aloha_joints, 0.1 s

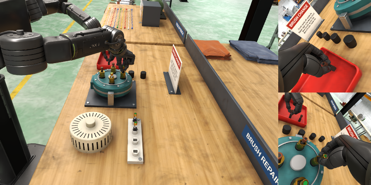R joints 95 11 -97 78 101 -45 -4, 542 120 1015, -2 5 -100, 36 93 4, 3, tips 13 31 104, 20 48 105, 5 46 105, -8 34 51, -18 34 47. L joints 108 101 -125 132 54 -44 35, 401 353 929, 5 -1 -100, -98 17 -5, 2, tips 13 -31 104, 20 -46 105, 5 -46 105, -8 -35 51, -18 -34 47. Torso joints 728. Base. Camera 731 -655 1435, -12 82 -56, 98 19 7
[1.882, 1.757, -2.180, 2.302, 0.938, -0.767, 0.607, 0.03, 0.013, -0.031, 0.104, 0.020, -0.046, 0.105, 0.005, -0.046, 0.105, -0.008, -0.035, 0.051, -0.018, -0.034, 0.047, 1.659, 0.191, -1.700, 1.358, 1.758, -0.791, -0.066, 0.04, 0.013, 0.031, 0.104, 0.020, 0.048, 0.105, 0.005, 0.046, 0.105, -0.008, 0.034, 0.051, -0.018, 0.034, 0.047, 0.728, 0.000, 0.000, 0.000]

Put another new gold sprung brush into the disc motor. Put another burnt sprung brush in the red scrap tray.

[1.876, 1.753, -2.189, 2.299, 0.922, -0.756, 0.618, 0.05, 0.013, -0.029, 0.104, 0.020, -0.049, 0.105, 0.005, -0.050, 0.105, -0.008, -0.035, 0.052, -0.018, -0.034, 0.048, 1.649, 0.191, -1.706, 1.361, 1.748, -0.780, -0.063, 0.01, 0.013, 0.033, 0.103, 0.019, 0.046, 0.104, 0.005, 0.045, 0.104, -0.008, 0.034, 0.052, -0.018, 0.034, 0.047, 0.728, 0.000, 0.000, 0.000]
